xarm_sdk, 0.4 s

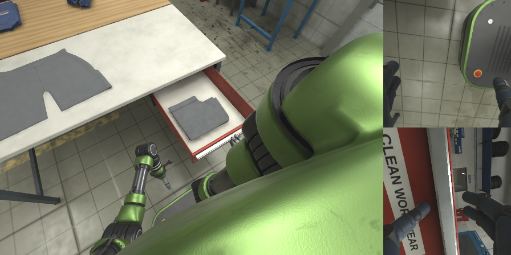R 253 -408 742, 99 4 13, -13 -1 99, 45, tips 0 -33 146, 12 29 147, -12 29 147. L 340 -14 600, 0 0 -100, -100 0 0, 126, tips 0 75 145, 12 -74 147, -12 -74 147. Base. Head -34 62. Camera 85 -37 1544, 39 -26 -89, -56 -83 0
right.set_servo_cartesian([252.8, -408.4, 742.1, 82.5, 0.0, 92.5])
right.set_gripper_position(303)
right.move_thumb(0.0, -32.7, 145.5)
right.move_index(11.5, 29.3, 146.6)
right.move_middle(-11.5, 29.4, 146.6)
left.set_servo_cartesian([340.1, -13.6, 600.0, 179.9, 0.1, -90.0])
left.set_gripper_position(850)
left.move_thumb(0.0, 75.2, 145.4)
left.move_index(11.5, -74.1, 146.5)
left.move_middle(-11.5, -74.1, 146.5)
base.move(0.0, 0.0, 0.0)
head.move(-34.0, 62.2)

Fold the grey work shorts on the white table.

right.set_servo_cartesian([227.6, -404.7, 760.9, 99.8, 0.2, 99.6])
right.set_gripper_position(294)
right.move_thumb(0.0, -31.7, 145.3)
right.move_index(11.5, 29.0, 146.2)
right.move_middle(-11.5, 29.8, 146.6)
left.set_servo_cartesian([340.0, -13.8, 600.1, 179.9, 0.1, -90.0])
base.move(0.1, 0.0, 0.0)
